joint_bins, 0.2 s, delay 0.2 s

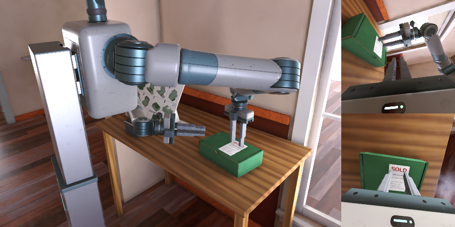R joints 82 28 -110 97 78 -67 68, 584 -129 97, 0 0 -100, 9 -100 0, 40. L joints 30 23 -103 125 122 72 -14, 408 -98 189, 82 -56 -9, 2 -13 99, 15. Torso joints 828. Base. Camera -199 -924 729, 44 80 -41, 86 -50 -4

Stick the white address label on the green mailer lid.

126 128 128 126 128 130 126 80 125 130 126 135 125 131 123 30 129 128 128 128
